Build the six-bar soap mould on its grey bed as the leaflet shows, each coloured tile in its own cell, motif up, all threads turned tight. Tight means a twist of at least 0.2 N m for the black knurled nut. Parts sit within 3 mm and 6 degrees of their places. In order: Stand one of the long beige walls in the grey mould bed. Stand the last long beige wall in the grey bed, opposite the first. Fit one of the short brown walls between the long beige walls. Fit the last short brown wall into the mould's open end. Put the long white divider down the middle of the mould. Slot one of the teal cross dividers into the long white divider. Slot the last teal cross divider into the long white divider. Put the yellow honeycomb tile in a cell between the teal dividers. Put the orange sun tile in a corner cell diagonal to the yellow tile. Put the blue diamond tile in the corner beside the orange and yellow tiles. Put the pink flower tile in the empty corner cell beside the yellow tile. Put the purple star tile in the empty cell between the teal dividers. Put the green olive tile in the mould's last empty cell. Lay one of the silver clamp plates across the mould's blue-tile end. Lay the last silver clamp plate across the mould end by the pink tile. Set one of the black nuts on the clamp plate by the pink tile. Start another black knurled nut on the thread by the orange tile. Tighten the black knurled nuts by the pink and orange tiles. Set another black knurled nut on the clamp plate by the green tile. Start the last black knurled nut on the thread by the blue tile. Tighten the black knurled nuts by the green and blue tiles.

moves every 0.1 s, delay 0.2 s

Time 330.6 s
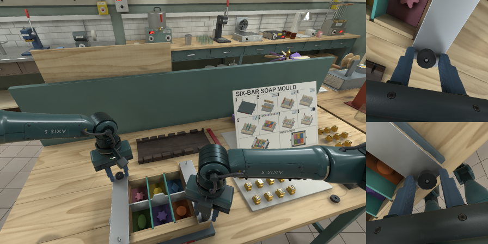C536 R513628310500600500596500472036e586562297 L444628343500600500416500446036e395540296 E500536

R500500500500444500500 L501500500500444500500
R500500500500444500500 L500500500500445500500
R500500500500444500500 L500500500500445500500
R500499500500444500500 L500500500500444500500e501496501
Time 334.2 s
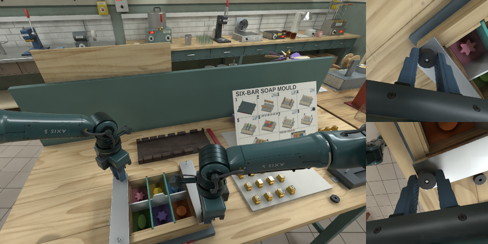C536 R513628310500600500501500600026e585553300 L444628343500600500573500432024e395540296 E500536

R500501500500557500500 L500501500500556500500
R500501500500556500500 L500500500500556500500
R500501500500556500500e501507498 L500500500500556500500
R500501500500556500500 L500500500500555500500
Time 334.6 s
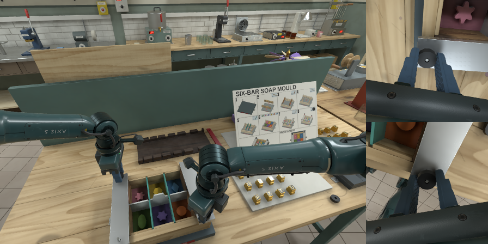C536 R513628310500600500575500567026e585557299 L444628343500600500500500400024e395540296 E500536

R500501500500556500500 L500500500500555500500
R500501500500556500500 L500500500500555500500e500500500
R500501500500556500500 L500500500500556500500
R500501500500557500500 L500500500500556500500
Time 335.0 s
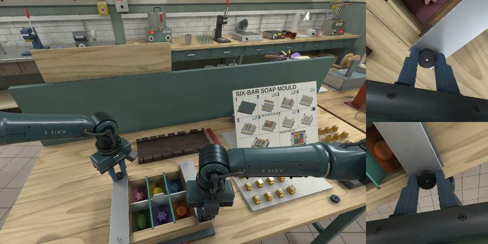C536 R513628310500600499599500490026e586561298 L444627343500600500427500432024e394541296 E500536

R500501500500557500500 L500500500500556499500
R500501500500556500500 L500500500500555499500e500500500
R500501500500552500500e500508497 L500501499500552500500
R500501500500533500500 L500500499500533500500
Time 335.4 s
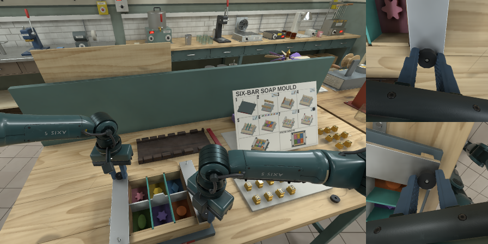C536 R513628310500600500559500420026e586566296 L444628343501600500400501508024e394542296 E500536

R500501500500513500500
L500500500500502500500
hold
hold
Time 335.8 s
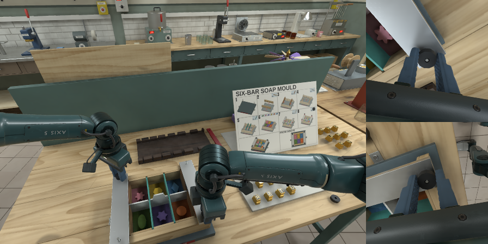C536 R513628310500600499513500401026e586568295 L444628343501600500416501554024e394542296 E500536

R500501500500476500510 L500500500500477500512
R500501500500453500500 L500500500500454500500
R500500500500444500500 L500500500500445500500
R500500500500444500500 L500500500500445500500e501498501
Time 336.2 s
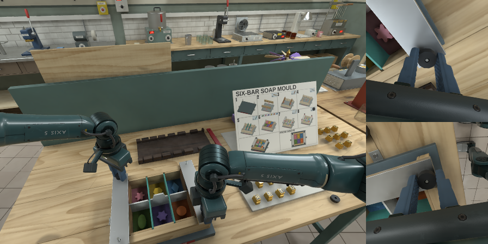C536 R513628310500600499525499403031e586567295 L444628343501600500410501544028e394542296 E500536

R500500500500444500500 L500500500500445500500
R500499501500444500500e500487504 L500500500500445500500
R500500500500444500500 L500500500499444500500
R500500500500444500500 L500500500500444500500
